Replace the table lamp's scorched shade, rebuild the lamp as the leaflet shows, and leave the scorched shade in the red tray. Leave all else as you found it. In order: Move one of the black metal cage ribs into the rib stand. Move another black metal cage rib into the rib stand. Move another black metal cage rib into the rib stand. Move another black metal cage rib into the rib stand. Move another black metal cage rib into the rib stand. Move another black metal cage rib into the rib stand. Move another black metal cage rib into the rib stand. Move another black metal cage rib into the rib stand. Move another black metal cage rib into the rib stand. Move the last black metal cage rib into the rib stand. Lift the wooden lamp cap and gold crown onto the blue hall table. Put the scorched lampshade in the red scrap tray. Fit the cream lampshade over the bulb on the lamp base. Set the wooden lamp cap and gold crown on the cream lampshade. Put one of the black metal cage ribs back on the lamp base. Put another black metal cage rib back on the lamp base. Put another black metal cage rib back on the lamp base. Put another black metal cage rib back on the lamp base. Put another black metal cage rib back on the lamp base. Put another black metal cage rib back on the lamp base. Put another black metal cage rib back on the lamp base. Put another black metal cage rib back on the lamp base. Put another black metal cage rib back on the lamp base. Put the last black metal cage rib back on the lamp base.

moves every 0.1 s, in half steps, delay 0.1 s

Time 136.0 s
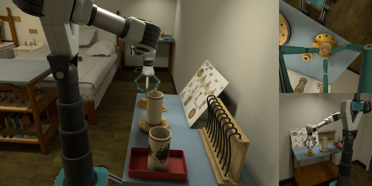C525 R518641533500600500506500600041t500473667i523513668m477513668e509535448

R499528499t500501500i499500500m501500500
R497518500t500503499i497498499m503498499
Rt500501501i499500501m501499501
Rt500507501i494496501m506496501
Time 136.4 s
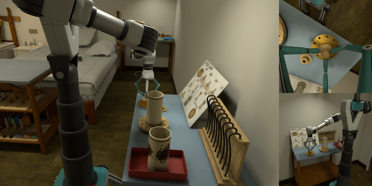C525 R518645533500600500506500600032t500477666i519511666m481511666e507538449

Rt500510501i492495501m508495501
Rt500503499i496498499m504498499
Rt500505496i493496495m508496495
hold
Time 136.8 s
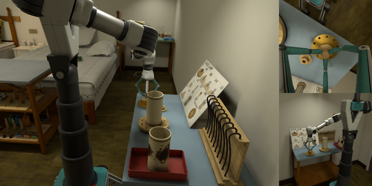C525 R518645533500600500506500600021t500483666i514508667m485508667e507538449

R499488499t500506497i492496496m509495496
R500466497i493496497m508495496
R502434483
R505402461t500505498i492496496e544440445
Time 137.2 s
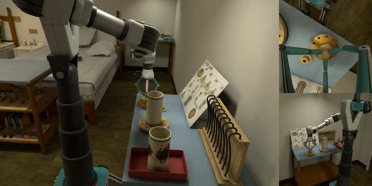C525 R518641533500600500506500600020t500483666i514508667m485508667e509536447

R509376436t500506498m509495495e555420421
R511358419t500507497i491495495m510494494
R509352409499502501500t500508496i490494494m511494493
R507350402i489494494m512493493
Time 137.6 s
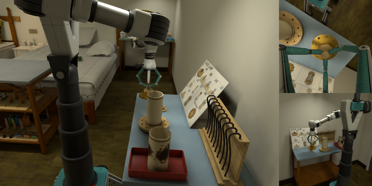C525 R520620521500600501506499600020t500484666i514508667m485508667e518523432

R507352396
R508358389e522410383
R510372378
R511392365
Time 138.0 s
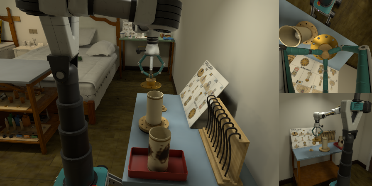C525 R521597503501600501507499600020t500484666i514508667m486508667e522509413

R513424353
R516462350
R514500373
R508526413e479508419
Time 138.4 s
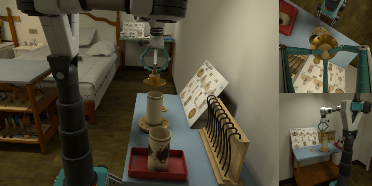C525 R524588479500600501507499600020t500484666i514508667m486508667e519503389

R503536455e488514462
R499532486e495510485
R499522499e499512499
R499510501499502499500e498506496
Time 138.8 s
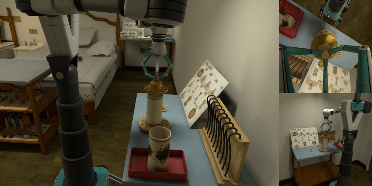C525 R525594473500600500507500600020t500484666i514508667m486508667e518505384

Rt500507497i488494493
hold
hold
hold
R502500504499500513500
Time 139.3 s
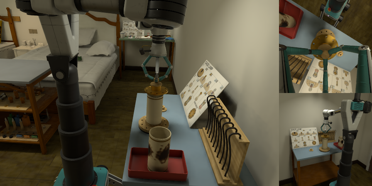C525 R525595473500600500508500600020t500484666i514508667m485508667e518505384

R503502505499502526500
R505504507499502526500
R502506507
R499508504500500506500
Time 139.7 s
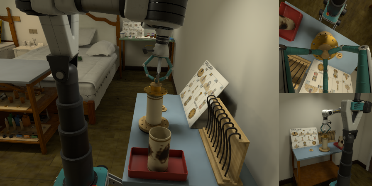C525 R525596474489599499508502600020t500484666i514508667m485508667e518507386

R497508503
R502504504
R506502505
R503502505501500496500t500506498m512493492
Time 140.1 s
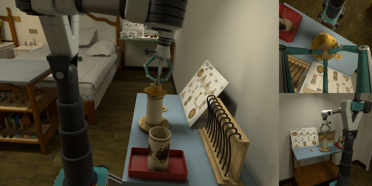C525 R525597474487599500508501600020t500484666i514508667m485508667e518508386

R497504503504500493500
R491504498505500488500
R490504496506500487500
R489504498505500488500
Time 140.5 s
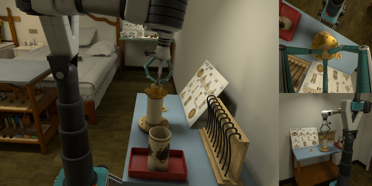C525 R525598474491600501508499600020t500483667i513507667m485508667e518508384

R490504499505500491500
R492502500
R493500502503500497500
R496498502
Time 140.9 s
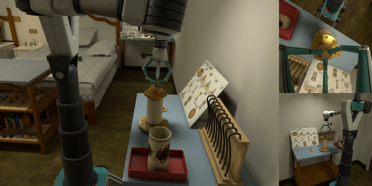C525 R525599474496600504508496600020t500483667i513507667m485508667e517509382

hold
hold
Rt500503499i494497497m507497497
Rt500499500i499500500m501500500
Ri501500500m499500500
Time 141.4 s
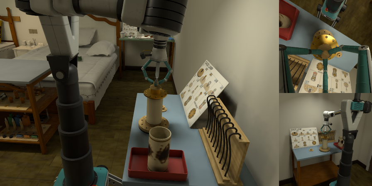C525 R524599474497600505508496600020t500483667i514508667m485508667e517509382

Rt500498500i502501500m498500500
Rt500498500m498501500
R499500501t500497500i502502500m498501500
Rt500493500i507505500m493504499
Ri507504500
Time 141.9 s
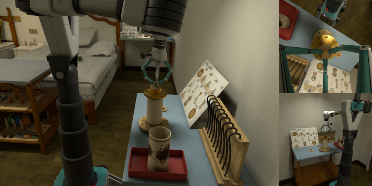C525 R524599474497600505508496600028t500479667i516509668m482510668e517510382

Rm496503500
Rt500499501
R501488496
R508470485
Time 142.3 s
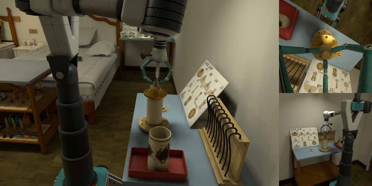C525 R525599474496600505508496600040t500474668i523513668m477513667e517509382

R525452458499500499500t500501500i499500500m501499500
R550442421e473454428
R570442386t500501499i498499499e460454407
R586450362499498499500t500505498i495497498m505498498
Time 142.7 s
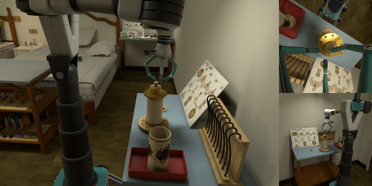C525 R530593466497600504508496600039t500475668i522513668m477512667e515505376

R594464353497498497500t500501500i499500500m501500500
R601482351t500503499i497498499m504498499
R603496353496498499500t500501501i499499501m501499501
R605508353496498499500t500502500i498499500m502499500e463496448
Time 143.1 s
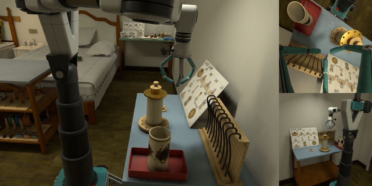C525 R546587442498600504507496600031t500478666i519511666m481511667e507500360

R605516353494498497500t500504498i495497498m505497498
R605518353496498496500t500500501i499500500m501500500
R605516353496498496500t500502499i497498499m503498499
R604518349496498496500t500500502i500500502m500500502
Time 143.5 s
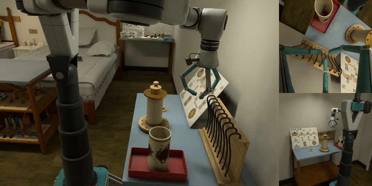C525 R566590414498600502506498600025t500480667i515509666m484509666e501501352

R598524354t500501500i499499501m501499501e496510496
R592532362497498497500t500504499i496498499m504498499
R573540391t500501500i499499500m501500500
R546546428t500504499i496498498m504498498
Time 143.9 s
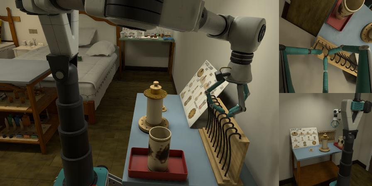C525 R582595391499600501505499600018t500483666i512507666m487508666e501503352

R522546466497500497500t500499501i503501501m498501501
R508534488t500499501
R499522499i503502502
hold
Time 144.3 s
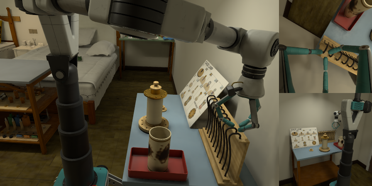C525 R585602386499600500505500600022t500483667i515508667m485509667e502507354

R497502503
hold
hold
R496510504500496500500
R493522505500492500500
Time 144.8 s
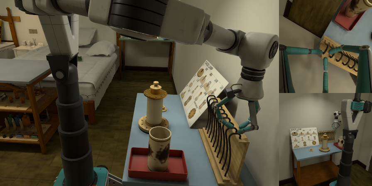C525 R585603386500600500504500600022t500483667i515509668m485509667e502507354

R493526505
R495520503t500503500i497498500m502499500
Rt500505500i496497500m504498500
R499502501t500505500i496497500
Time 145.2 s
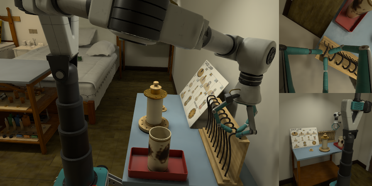C525 R584607386500600500501500600017t500486667i513507668m487508667e502509354

Rt500505500i495498500m504498500
Rt500505500i495498500m504498500
Rt500501500i495497500m504498501
Ri500499499m500499500
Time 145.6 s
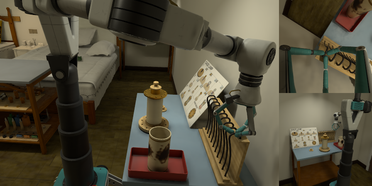C525 R585607386500600500501500600007t500490668i507505668m492506668e502509354

Rt500509494i491494493m509494494
Rt500519487i482489485m518489485
Rt500524482i476485480m524485480
R497494503t500520485i478485481m521486482
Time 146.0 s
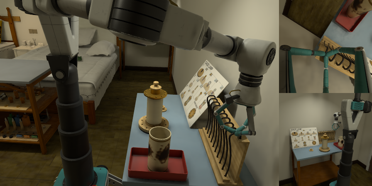C525 R585607386500600500501500600000t500494663i504505665m495505665e502509354

R497478503t500518488
R493460507m522485482
R472446534e494474486
R446446567e486470480
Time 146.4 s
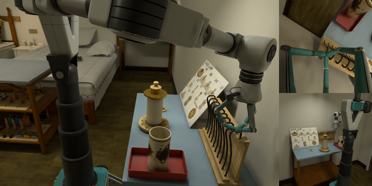C525 R584604387500600500501500600000t500494663i504505665m495505665e502508353

R415450601500496500500e482472475
R396456622500492500500e482478478
R381462632501488501500e488482484
R373468633501486501500
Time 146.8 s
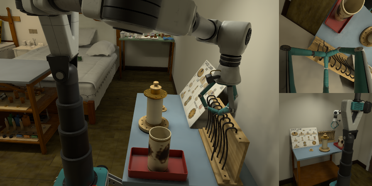C525 R569596405501600500498500600000t500494663i504505665m495505665e499503349

R368472632501482501500
R365474629501482501500
R364478628503480503500
R359484624503480503500
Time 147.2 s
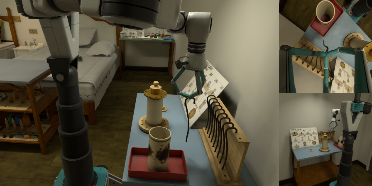C525 R547591426501600500488500599000t500494663i504505665m495505665e499502350

R358490622503480503500e527502535
R356496621501480501500e535502545
R358502625501482501500
R365514626501482501500
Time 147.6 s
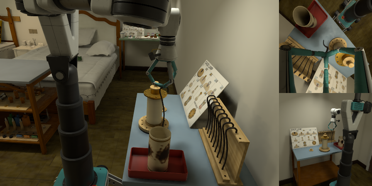C525 R527590443501600501478499598000t500494663i504505665m495505665e503502355

R389524629503486503500
R419534626501488501500
R453542600501492501500i478484481
R478544566
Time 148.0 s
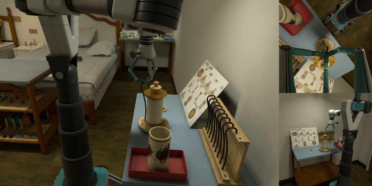C525 R509596466500600501470499595000t500494663i504505665m495505665e515508376

R493538532
R498528511
hold
R499506501
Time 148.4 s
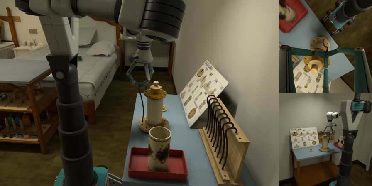C525 R509601470500600502469498595000t500494663i504505665m495505665e516513379

R499500501501500499500
hold
R497498503
hold
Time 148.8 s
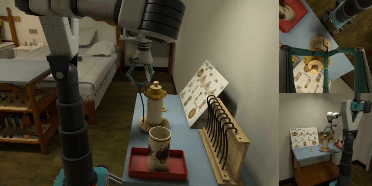C525 R509602470500600502469498595000t500494663i504505665m495505665e515513379

R497500503501500501500
R499500501503498505500
R500500500505498507500
R500502500
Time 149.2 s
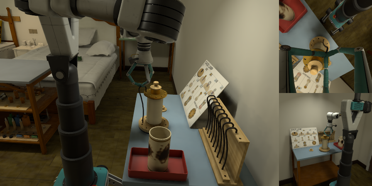C525 R509602470498600504468496595000t500494663i504505665m495505665e515513378

R499504501
R497508503
R497512503
R499516501
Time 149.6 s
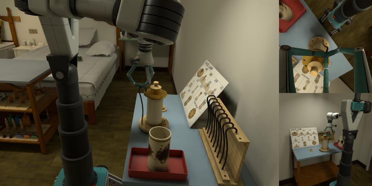C525 R508603470497600505468495595000t500494663i504505665m495505665e515514377

R499516501
R499518501e499504499
R497514503
hold
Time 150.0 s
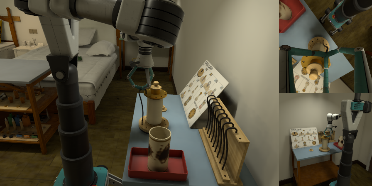C525 R509606470497600505468495595000t500494663i504505665m495505665e515515377

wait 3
Rt500516490i481486484m519487485
Rt500506497i492492493m508493493
Rt500493503i506500500m495501500
Rt500489504i511503502m490504502
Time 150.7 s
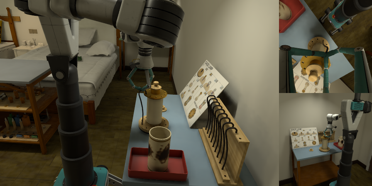C525 R509607470497600505468495595000t500494663i504505666m495505665e515515378

Rt500488505i512504502
Rm494503502
Rt500499501i502501501
Rt500501499
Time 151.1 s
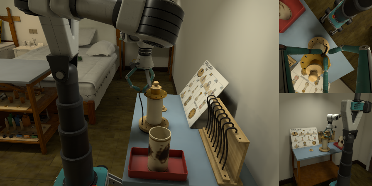C525 R509607470497600505468495595023t500481668i515509667m486509667e515515378

R499486501
R501464499
R513438482
R536418454499502499500
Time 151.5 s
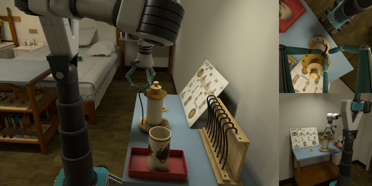C525 R509602469497600505468495595022t500482667i515509668m485509667e515513376

R564420423499506499500
R589432397497512500500
R607452384497516500500
R615466378497518500500
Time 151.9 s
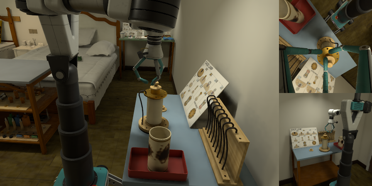C525 R520592457498600504472495596022t500482667i515509668m485509667e511505367

R620478379496518499500e452478430
R624484380496520499500e460480445
R627490383496520499500e468482458
R628496384496522499500
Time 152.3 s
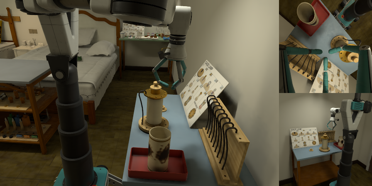C525 R543588434498600503484497599022t500482667i515509668m485509667e502500353

R628500384496520499500
R628504384496520496500
R627512386496520496500
R625520384496518496500e508512512
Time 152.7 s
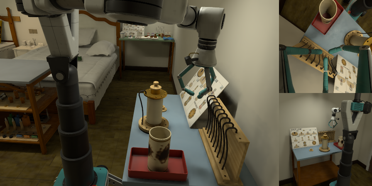C525 R564589415498600502495498600022t500482667i515509668m485509667e500501351

R617530390497516497500e517516520
R604542400497514497500e523524529
R576552421e521532527
R545550449e512528519
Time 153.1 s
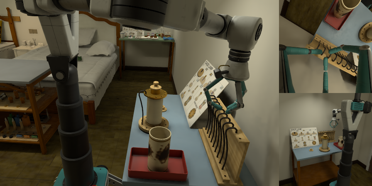C525 R582596398498600501504499600022t500482667i515509668m485509667e503504355

R521542476
R505534494
R499520501
R497510503
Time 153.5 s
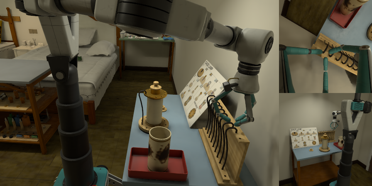C525 R585602394499600500504500600022t500482667i515509668m485509667e505507357

hold
hold
hold
R496510502499500499500
R495520503499498499500
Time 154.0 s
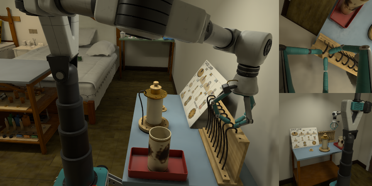C525 R586603394500600500504500600022t500482667i515509668m485509667e504507357

R493524502
R496518502t500502500i497499499m502499500
R497510503t500505500i495497499m504497500
R497504503
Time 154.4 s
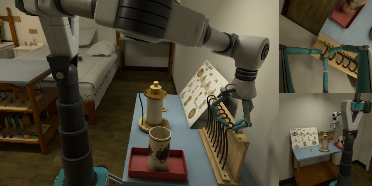C525 R585607394500600500503500600020t500484667i514508668m486508667e504509357

Rt500505500i496498500m504497500
Rt500505500i496498500m504498500
Rt500505500i496498500m504498500
Rt500499500i496497500m499500500
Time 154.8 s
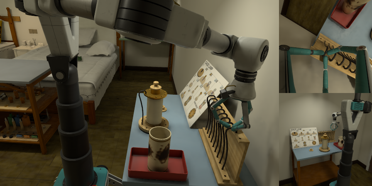C525 R585607394500600500503500600008t500490668i508505667m491506668e504509357

Ri496497500m499500500
Rt500501500i500499500m500499500
Rt500512494i492495494m511493494
Rt500520487i483489486m521488485
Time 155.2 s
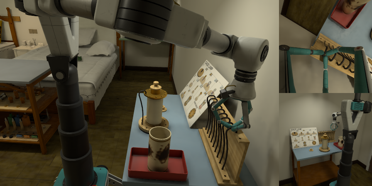C525 R585607394500600500503500600006t500489668i506504668m491505668e504509357

Rt500524482i476485479m526485479
R499494501t500520486i478485481m522485481
R499480501i478484481
R493462507i477484480m523484481
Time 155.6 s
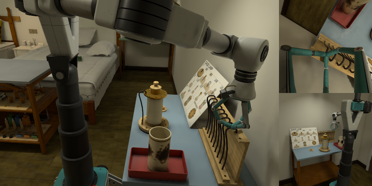C525 R585607394500600500503500600000t500494664i504505666m495505666e504509357

R469454529500492500500t500519487
R439456559500484500500
R407464589501470501500e482476473
R386470610501460501500
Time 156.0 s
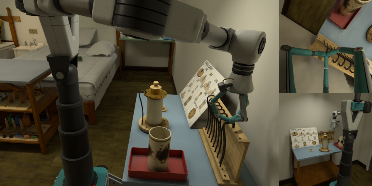C525 R580601399500600500498500600000t500494664i504505666m495505666e502506353

R371476620502450504500
R365478623502444504500
R365480623502440504500
R365480623503438503500e508492510
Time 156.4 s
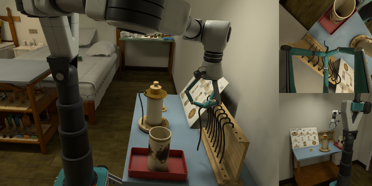C525 R559597418499600500470499596000t500494664i504505666m495505666e501504352

R364480622503438503500
R362480621503438503500
R362482618503442503500
R363486616503446503500
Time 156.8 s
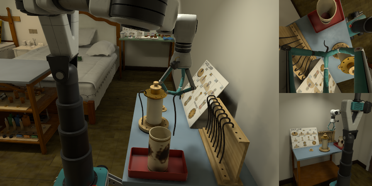C525 R537594438499600501439498579000t500494664i504505666m495505666e504503356

R379504614503454503500e540510560
R397524609503462503500
R428538583501476501500
R456540555
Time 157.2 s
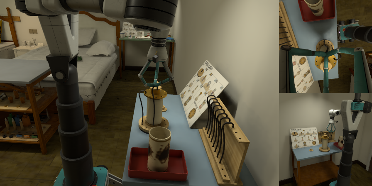C525 R518596456497600502421497561000t500494664i504505666m495505666e511506368

R477534525
R491526510
R496516502501500501500
hold
